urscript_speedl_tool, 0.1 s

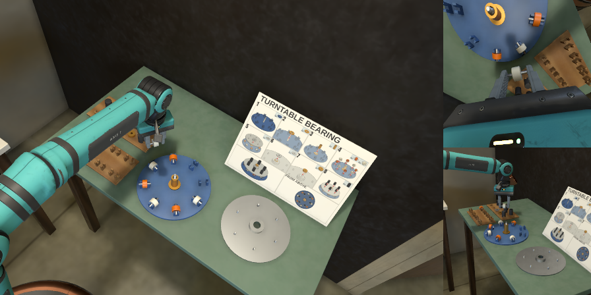R -94 920 665, 0 100 0, -89 0 -45, 39. Camera 1847, 11 81 58, 99 -14 0

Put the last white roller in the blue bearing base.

speedl(in_tool([0.189, -0.207, 0.018, 0.01, 0.00, -0.90]), a=5)
rq_move(187)
